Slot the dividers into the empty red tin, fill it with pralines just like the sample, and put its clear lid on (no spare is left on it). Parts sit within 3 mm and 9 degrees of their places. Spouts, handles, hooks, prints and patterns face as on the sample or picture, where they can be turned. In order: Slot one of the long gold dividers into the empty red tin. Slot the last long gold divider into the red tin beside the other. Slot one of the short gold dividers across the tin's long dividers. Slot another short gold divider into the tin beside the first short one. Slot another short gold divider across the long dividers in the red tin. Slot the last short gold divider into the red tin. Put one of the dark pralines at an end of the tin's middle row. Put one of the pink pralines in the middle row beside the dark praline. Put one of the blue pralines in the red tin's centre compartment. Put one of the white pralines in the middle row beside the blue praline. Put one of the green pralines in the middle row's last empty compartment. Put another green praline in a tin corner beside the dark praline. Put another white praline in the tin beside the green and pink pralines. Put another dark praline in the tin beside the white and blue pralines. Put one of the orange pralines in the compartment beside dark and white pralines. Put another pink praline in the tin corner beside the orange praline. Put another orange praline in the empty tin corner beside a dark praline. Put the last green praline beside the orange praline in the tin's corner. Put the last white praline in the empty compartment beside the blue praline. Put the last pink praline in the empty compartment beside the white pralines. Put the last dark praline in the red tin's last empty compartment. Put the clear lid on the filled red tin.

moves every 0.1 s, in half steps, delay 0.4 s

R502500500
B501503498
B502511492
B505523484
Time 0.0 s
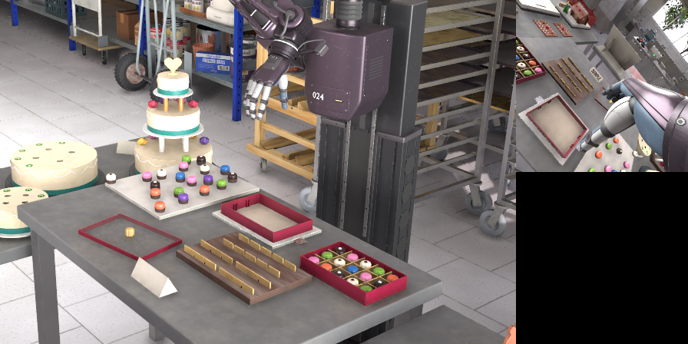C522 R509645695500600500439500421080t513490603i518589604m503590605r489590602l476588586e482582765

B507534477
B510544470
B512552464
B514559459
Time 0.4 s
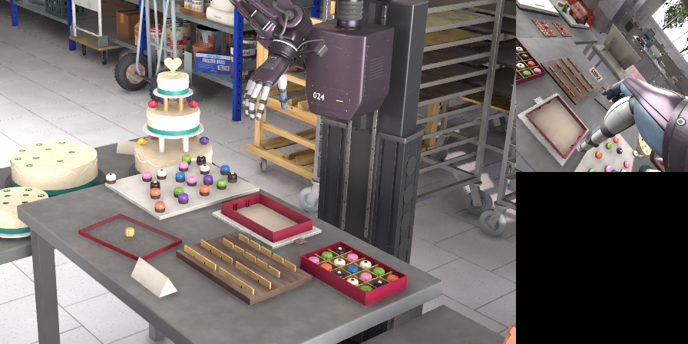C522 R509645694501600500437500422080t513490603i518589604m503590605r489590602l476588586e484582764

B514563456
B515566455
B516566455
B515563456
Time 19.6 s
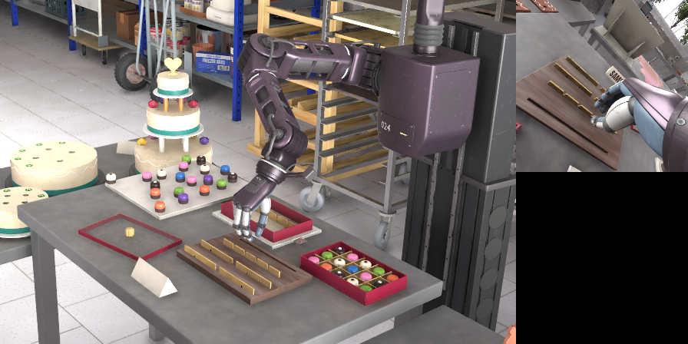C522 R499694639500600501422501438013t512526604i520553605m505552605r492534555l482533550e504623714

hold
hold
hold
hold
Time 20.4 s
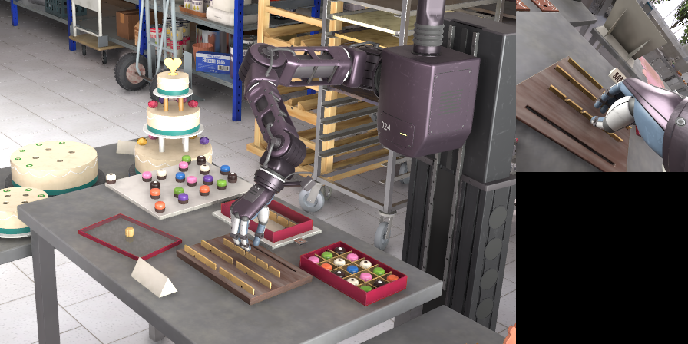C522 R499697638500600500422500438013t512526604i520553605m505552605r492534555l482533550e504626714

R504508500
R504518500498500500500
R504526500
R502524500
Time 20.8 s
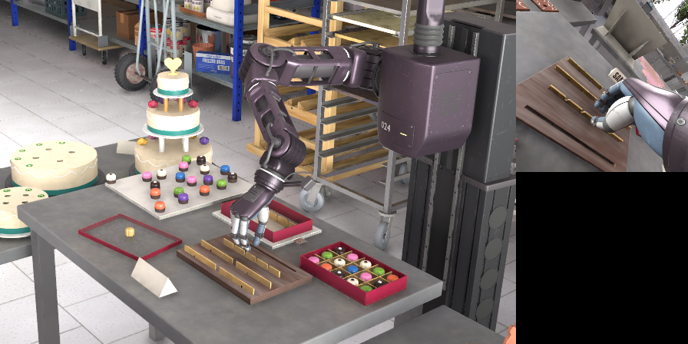C522 R499697638500600500422500438013t512526604i520553605m505552605r492534555l482533550e504626714

R502520500
R502514500
hold
hold
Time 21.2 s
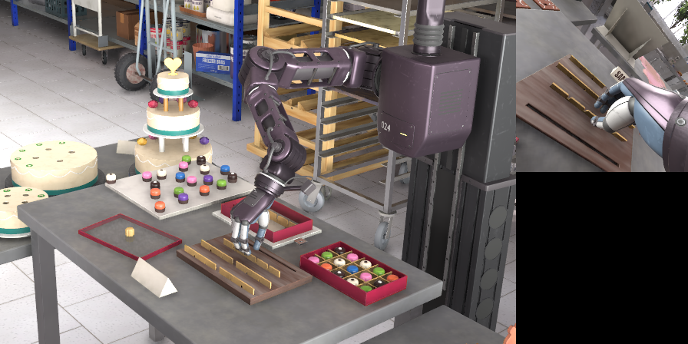C522 R499700638500600500422500438013t512526604i520553605m505552605r492534555l482533550e503629713

R502500500
Rt500505500i500495500m500495500
hold
Ri500495500m500494500
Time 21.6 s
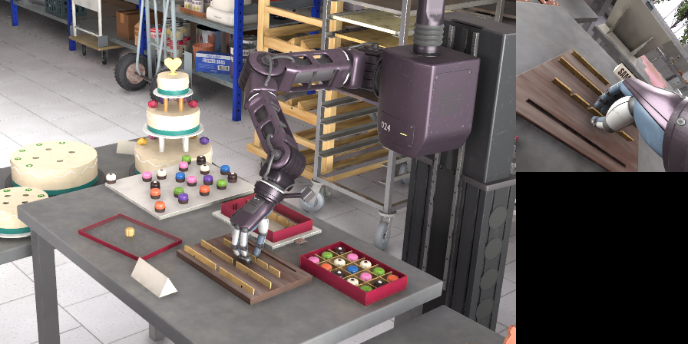C522 R499703638500600500422500438013t512526604i520553605m505552605r492534555l482533550e503630713

Rt500504500i500494500m500494500
Rt500504500i500495500m500494500
Rt500504500i500494500
R504496500t500502499i499498499m500498499
R504492500i499499499r500500499l500500499
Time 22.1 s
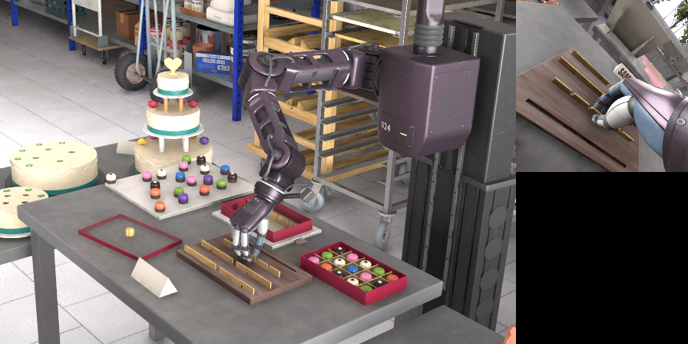C522 R499703638500600500422500438004t513531604i520548605m505547606r492534555l482533550e503630713

R502486500
R502476500m500499499l500500498
R502468500e502474500
R502462500
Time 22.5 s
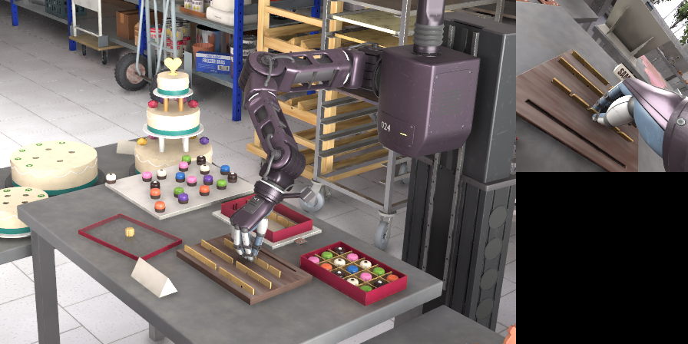C522 R499703638500600500422500438000t512531605i520544606m505544606r492534555l482533550e503630713

R502464500
R502468500
R502480500
R502490500
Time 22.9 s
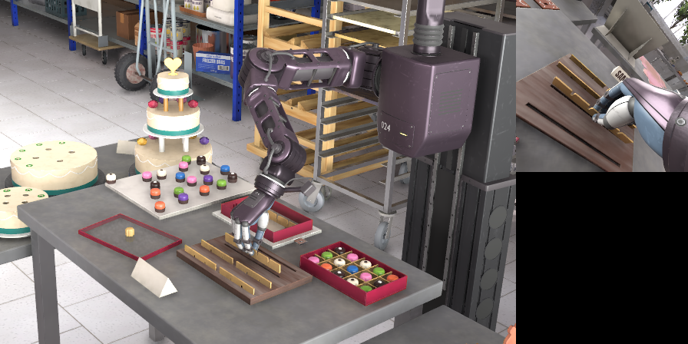C522 R499698638500600500422500438001t512532604i520545605m505545606r492534554l482533548e504626714

hold
hold
hold
hold
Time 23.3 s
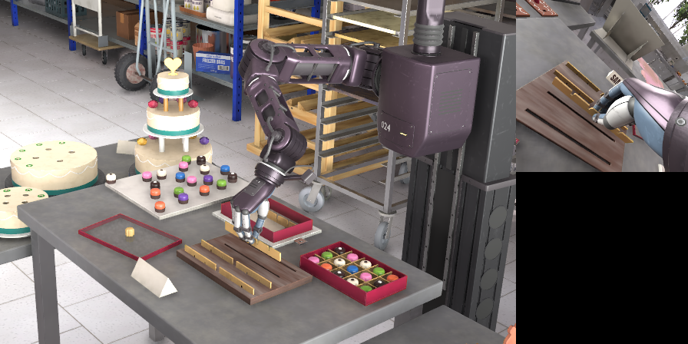C522 R499693638500600500422500438001t512532604i520545605m505545606r492534554l482533548e504623715

hold
hold
hold
hold
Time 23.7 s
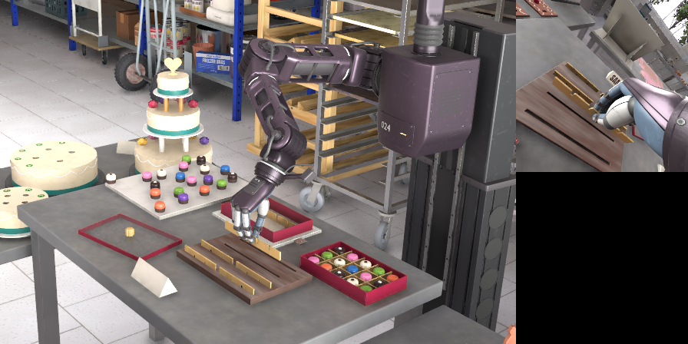C522 R499693638500600500422500438001t512532604i520545605m505545606r492534554l482533548e503623715

hold
hold
hold
hold
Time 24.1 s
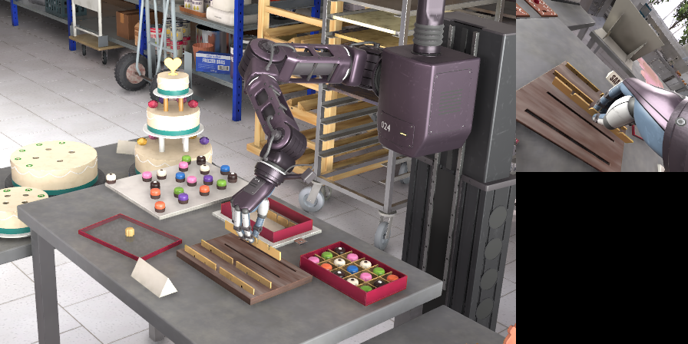C522 R499693638500600500422500438001t512532604i520545605m505545606r492534554l482533548e504623715

hold
R505496522
R506494544
R510494572500500502500
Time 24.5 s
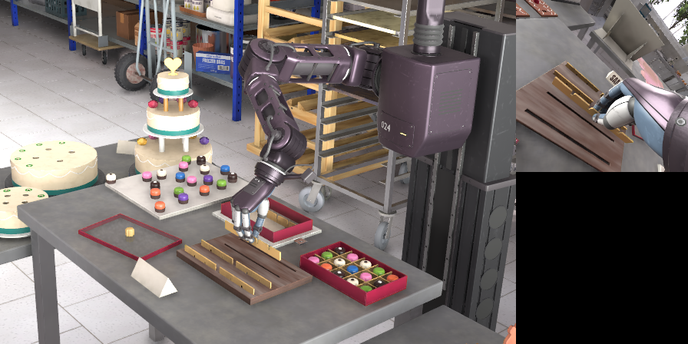C522 R499693638500600500422500438001t512532604i520545605m505545606r492534554l482533548e503623715

R510498588e475480567
R511500598498500502500e476482575
R513500601498498502500
R513498599
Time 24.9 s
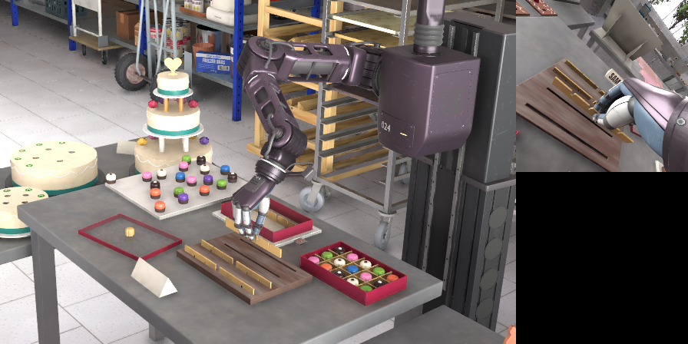C522 R499692643500600500422500438001t512532604i520545605m505545606r492534554l482533548e501621721

R513500593500498502500
R510500584
R510502574500500502500e495496564
R509504562
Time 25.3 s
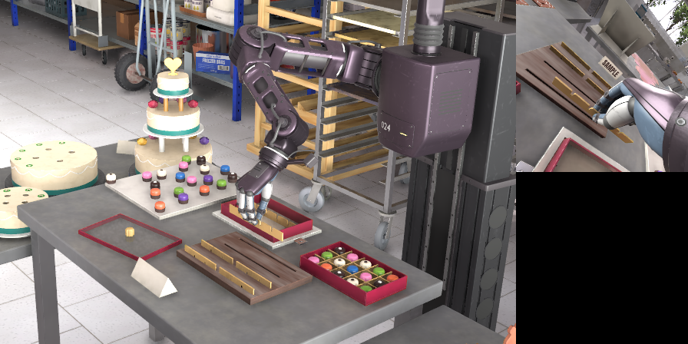C522 R501692663498600498422497437001t512532604i520545605m505545606r492534554l482533548e496619737

R509508550
R506514534
R503520522
R503514510
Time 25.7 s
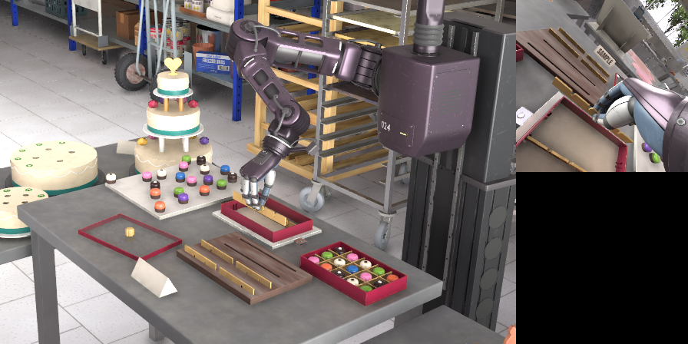C522 R503692679497600497423496437001t512532604i520545605m505545606r492534554l482533548e495619751

hold
hold
hold
hold
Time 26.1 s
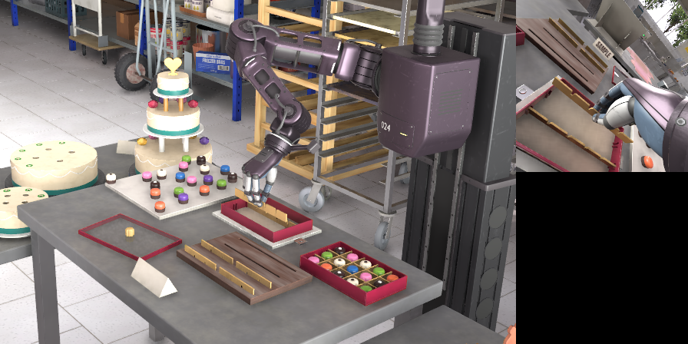C522 R504695686497600497423496437001t512532604i520545605m505545606r492534554l482533548e494622755

R502500498
hold
R502500498
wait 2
R502502500500498502500
R502504500
R502508500500500502500
R502510500
R502512500
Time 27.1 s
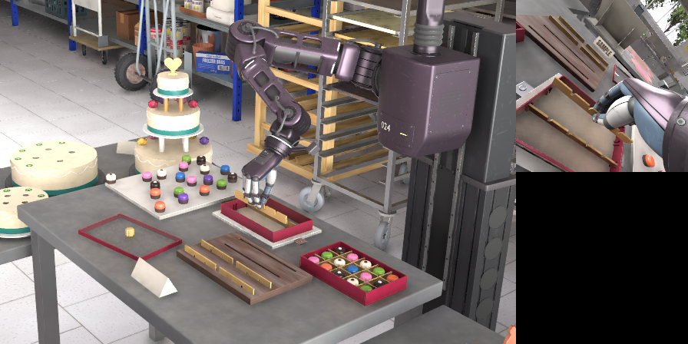C522 R504696686497600497423496437001t512532604i520545605m505545606r492534554l482533548e494622755

R502512500
R502508500
hold
hold
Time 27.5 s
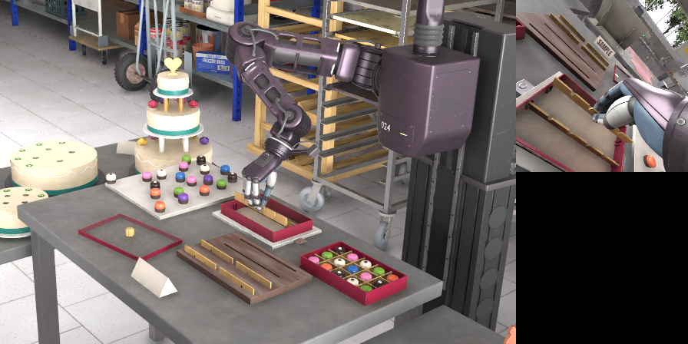C522 R504697686496600497423495436001t512532604i520545605m505545606r492534554l482533548e494623755

R502502500
R502504500
R502508498
R502510498
R502510498
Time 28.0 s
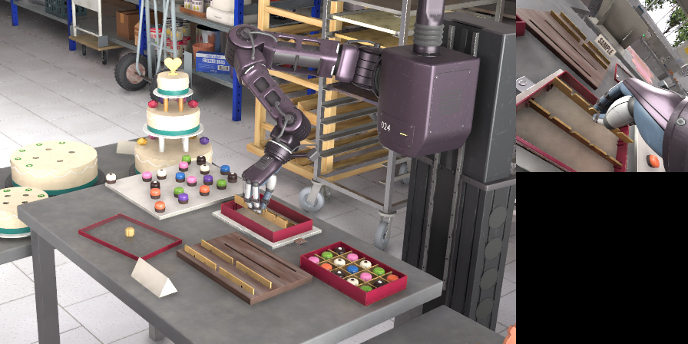C522 R504699686496600497423495436001t512532604i520545605m505545606r492534554l482533548e494624755

R502512500
R502512500
R502512500
R502510498e500502494
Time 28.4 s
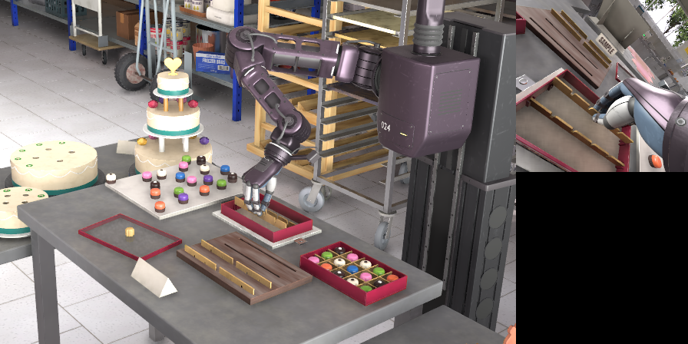C522 R504701686496600497423495436001t512532604i520545605m505545606r492534554l482533548e494626754

R502510500
R502506498
hold
hold
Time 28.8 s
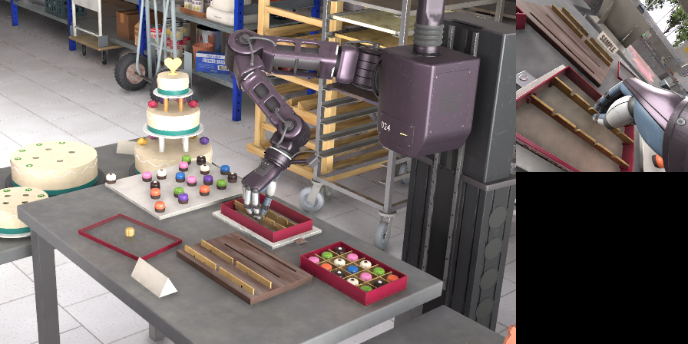C522 R504703686496600498423495436001t512532604i520545605m505545606r492534554l482533548e493628753

R502500500
hold
hold
hold
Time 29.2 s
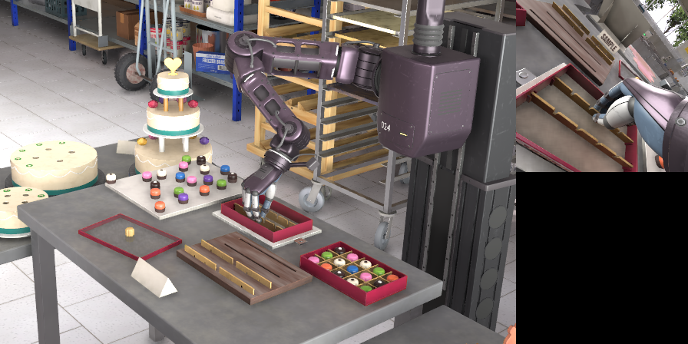C522 R504704686496600497423495437000t512532604i520545605m505545605r492534554l482533548e493628753

R504500500
hold
hold
hold
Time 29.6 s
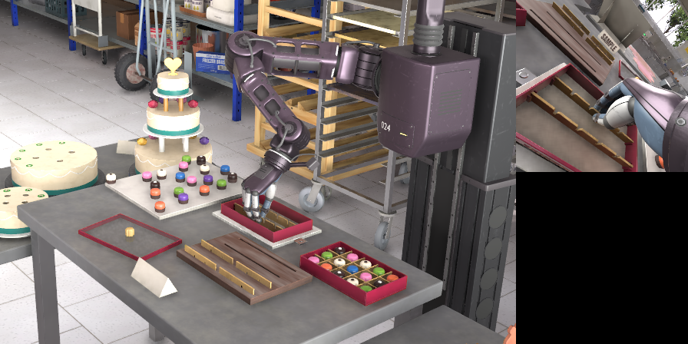C522 R504704686496600497423495436000t512532604i520545605m505545605r492534554l482533548e493628753

Rt500501500i500499500
Rt501500500i500499500m500499500
Rt500498500i500502500m500502500
Rt500496500i500504500m500504500
hold
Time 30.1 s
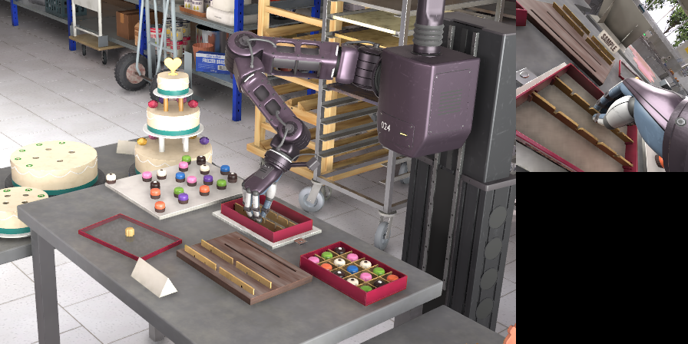C522 R504704686496600497423495436000t512532604i520545605m505545605r492534554l482533548e493628753

Rt500499500i500504500m500505500
R502500500m500503500r500500501l500500501
hold
hold
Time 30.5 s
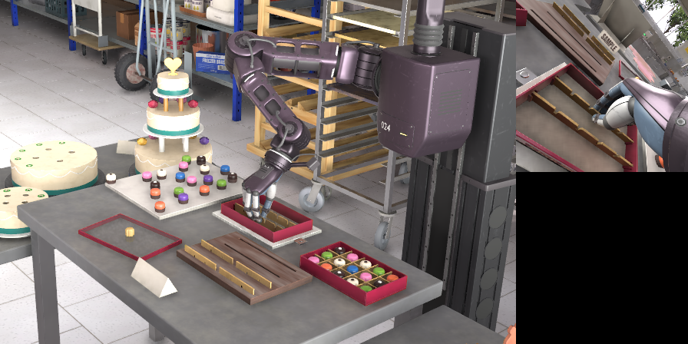C522 R504704686496600498423495436005t512529604i520547605m505547605r492534554l482533548e493628753

Rl500500501
R502486498t500497500i500503500m500502500
R502468498
R502454498m500502500
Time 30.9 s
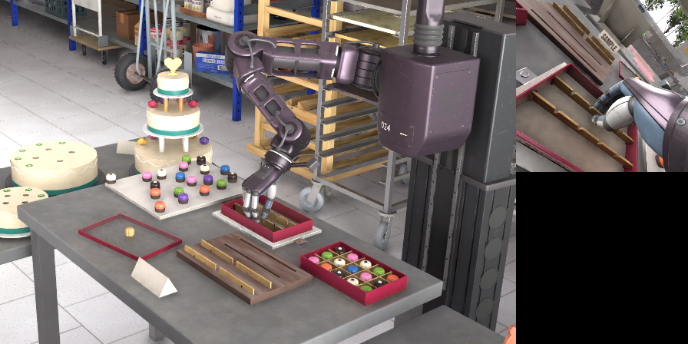C522 R504704686496600497423495436009t512529604i520550605m505550605r492534555l482533549e493628753

R500452498
R495460490e506464500
R489470475
R477482451
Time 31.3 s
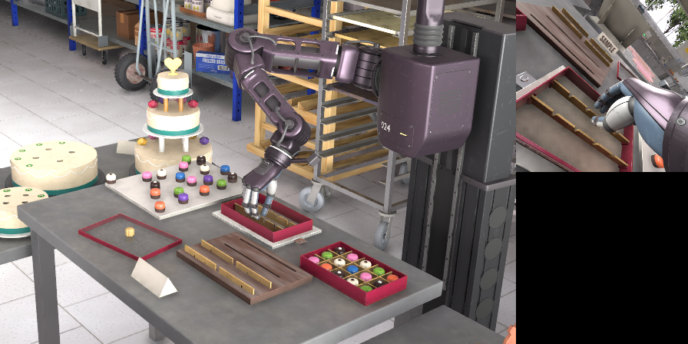C522 R504699686496600497423495436014t512526604i520553605m505552605r492534555l482533550e494625754

R466492428502500498500
R458496414
R455498406502502498500e508498425
R455498406502502498500e510500427
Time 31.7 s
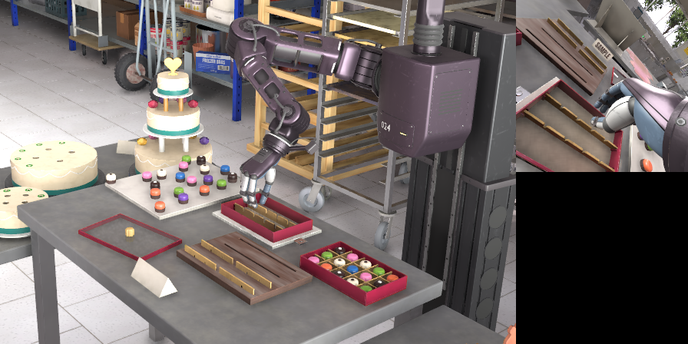C522 R501693681496600498423495436014t512526604i520553605m505553605r492534555l482533550e495619752

R455498408e512506429
R460498418500500498500e513512437
R464500428e515512441
R471504437500502498500
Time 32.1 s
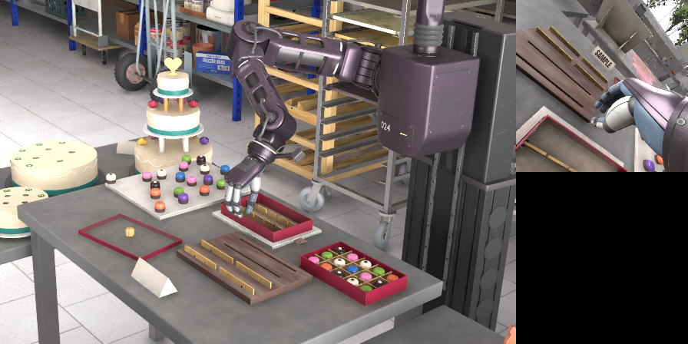C522 R492693664498600500422498437014t512526604i520553605m505553605r492534555l482533550e496619738

R475506447
R482512461
R491518476
R497518488e501522488
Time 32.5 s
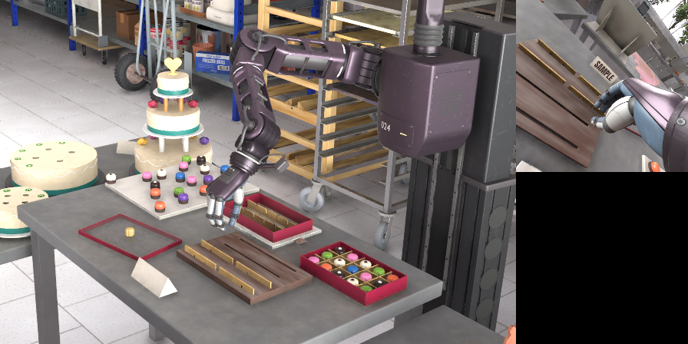C522 R484693649500600500422500437014t512526604i520553605m505553605r492534555l482533550e499621726

R500510496e498518498
hold
hold
hold
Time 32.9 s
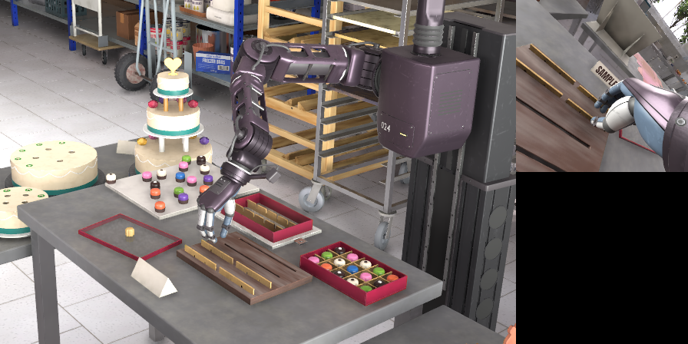C522 R482696643500600500422500438014t512526604i520553605m505553605r492534555l482533550e500626721

hold
hold
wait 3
R504508498
R504518498
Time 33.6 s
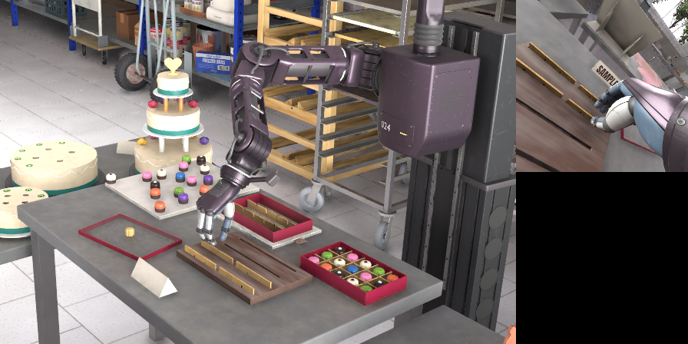C522 R481697643500600500422500438014t512526604i520553605m505553605r492534555l482533550e500627721

R504524498
R502524500
R502518500e498524500
R502514500e496528506
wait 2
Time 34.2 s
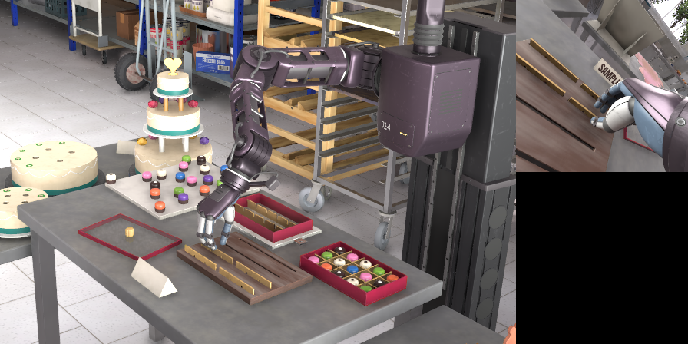C522 R482700643500600500422500438014t512526604i520553605m505553605r492534555l482533550e500630720

hold
Rt500505500i500495500m500495500
hold
Rt500505500i500494500m500494500
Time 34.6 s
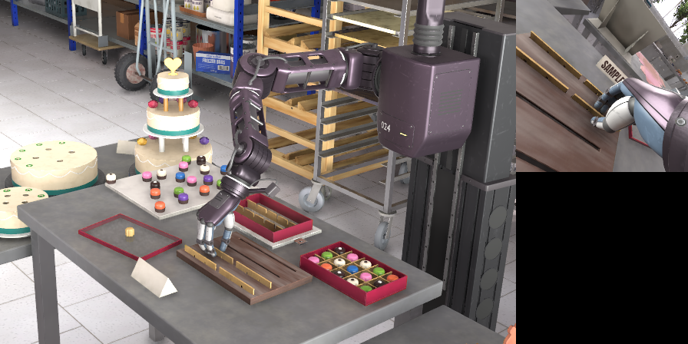C522 R482703643500600500422500438014t512526604i520553605m505553605r492534555l482533550e500633721

Rt500505500i500494500m500494500
Rt500505500i500494500m500494500
Rt500505500i500495500
Rt500502499i499498499m500498499
Ri499499499r500500499l500500499
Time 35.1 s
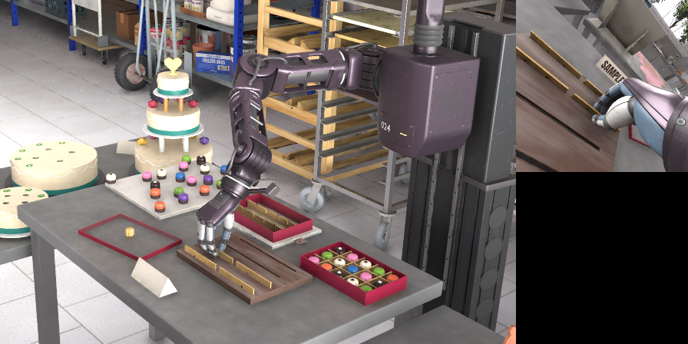C522 R482703643500600500422500438003t512531605i520547606m505546606r492534555l482533550e500633721

Ri499499499
R504496500t501503499i500501499
R504490502
R502480500
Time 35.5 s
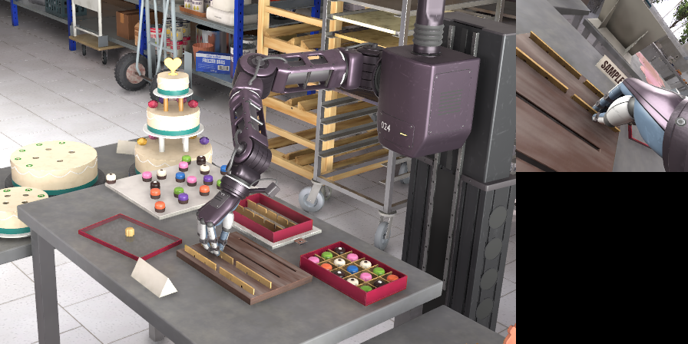C522 R481703643500600500422500438000t512532605i520544606m505544606r492534555l482533550e500633721

R502472500
R502464500
R502460500
R502466500
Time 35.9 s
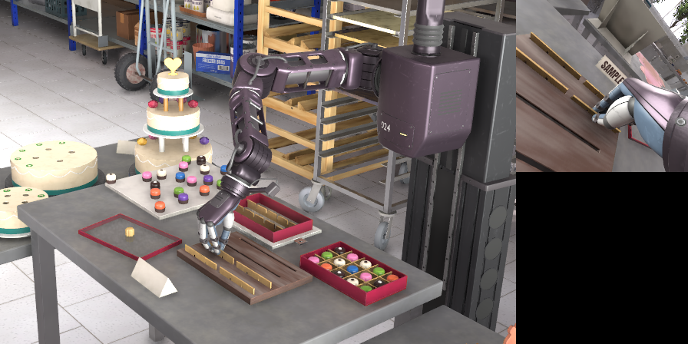C522 R482702643500600500422500438000t512530605i519543606m505544605r492534554l482533549e499632721

R502474500
hold
R504494498
hold
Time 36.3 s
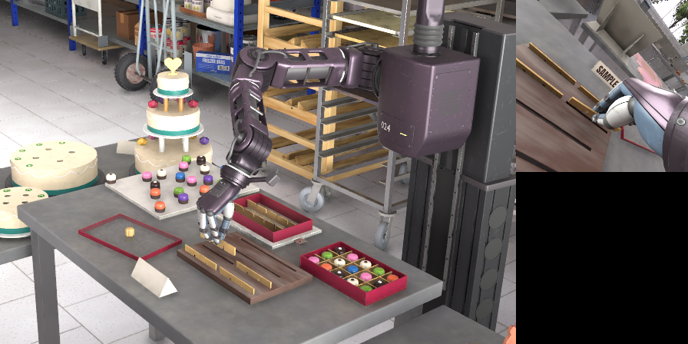C522 R482695643500600500422500438000t512531605i519543606m505544605r492534554l482533549e499628722

R502498500
R502498500
R508498508500496500500
R521496517500488500500
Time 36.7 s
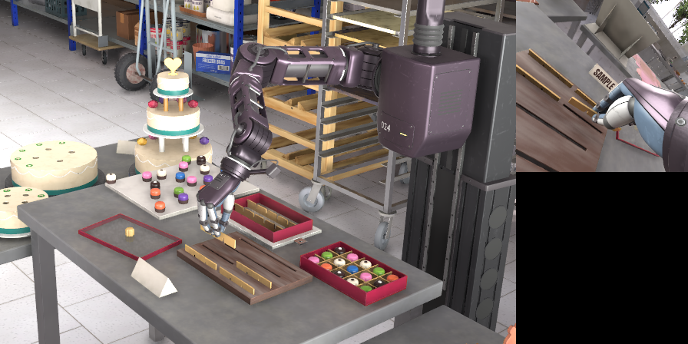C522 R482693643500600500422500438000t512531605i519543606m505544605r492534554l482533549e499627722

R529496527500478500500e490484533
R534496530500468500500
R534498530500462498500
R532498530500460498500
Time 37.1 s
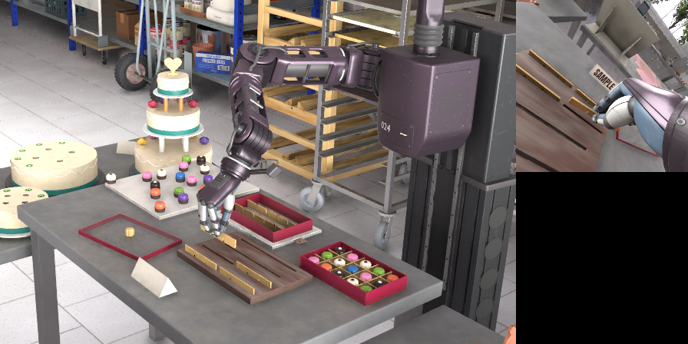C522 R482692644500600500423500436000t512531605i519543606m505544605r492534554l482533549e498627725

R532498530500460498500
R532498530498458498500
R534500530498458498500e494490538
R534500530500458498500
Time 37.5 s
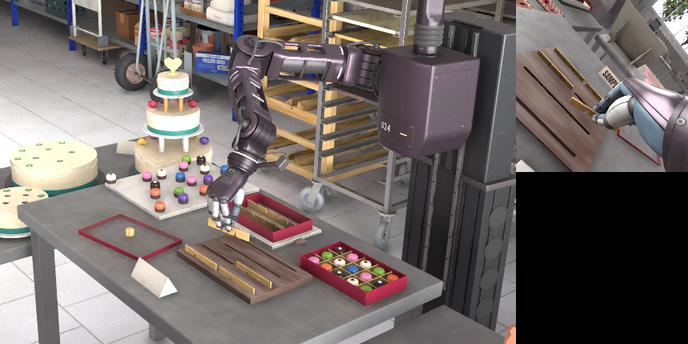C522 R488692650501600500439500421000t512531605i519543606m505544605r492534554l482533549e496625733

R531500528500460498500
R531498528500460498500
R532498530498460500500
R534500530498458500500
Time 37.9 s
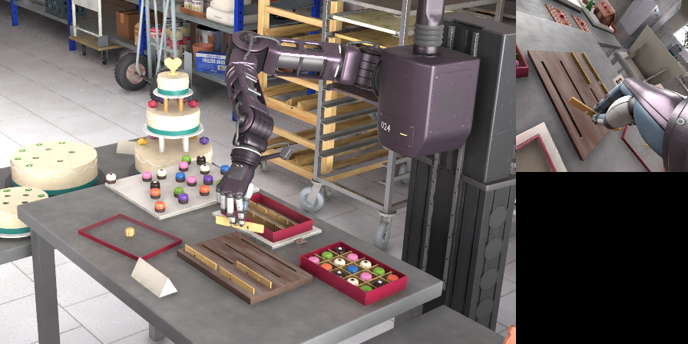C522 R494692656501600499464499407000t512531605i519543606m505544605r492534554l482533549e495623741

R534500530500458498500
R531500528500458498500
R531500528500458498500
R532500530500458498500
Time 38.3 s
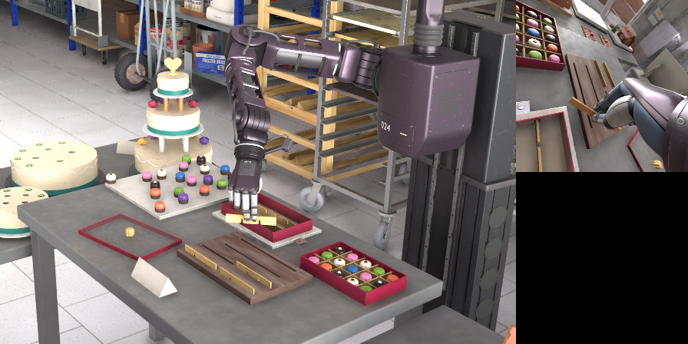C522 R501692662502600498491499400000t512531605i519543606m505544605r492534554l482533549e494622747

R531498528500458500500
R533500528498458500500
R533502528498458498500
R532504530500460498500
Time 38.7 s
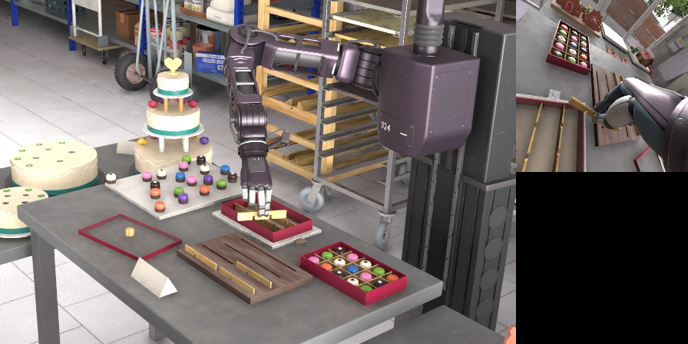C522 R507692668504600499520498402000t512531605i519543606m505544605r492534554l482533549e494625753

R527510527500468500500e500512508
R525516521500482500500e500508506
R519516513
R510510507
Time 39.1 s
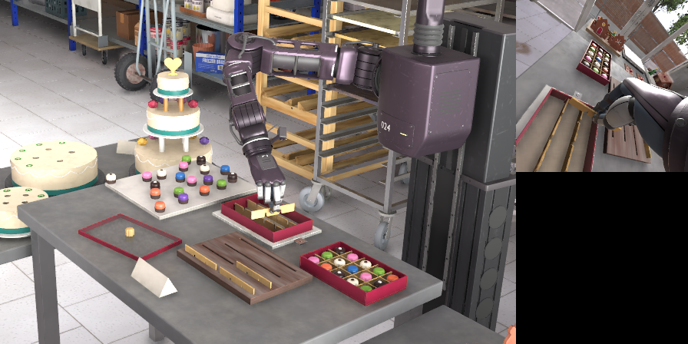C522 R513692674505600499547497412000t512531605i519543606m505544605r492534554l482533549e493631757

hold
hold
hold
R502500498
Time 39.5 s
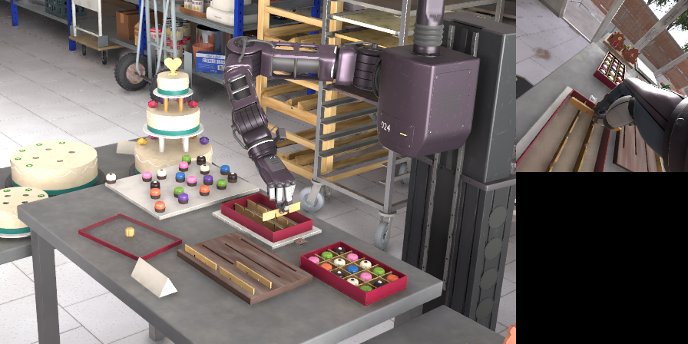C522 R517695678505600500557497418000t512531605i519543606m505544605r492534554l482533549e493632758

R500504498502500498500
R500508498
R502512498
R504512500
R502512500
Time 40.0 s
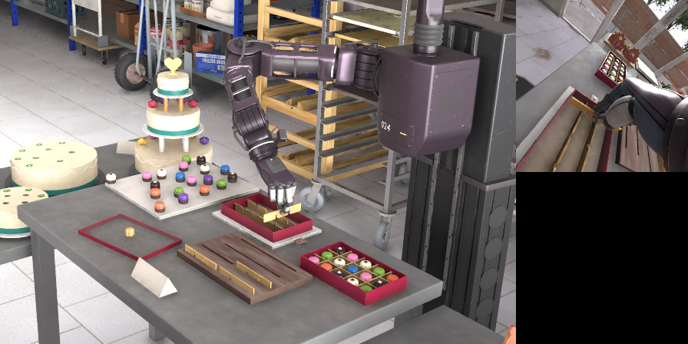C522 R517695678506600500556497417000t512531605i519543606m505544605r492534554l482533549e493633758

R502508500
hold
hold
hold
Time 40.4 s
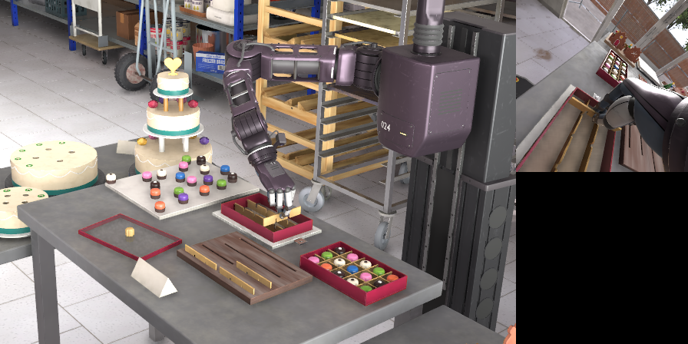C522 R517698678506600501556497417000t512531605i519543606m505544605r492534554l482533549e493634758

R502500498
R502504498500500502500
R502508498
R504510500
R502510500
R502512500
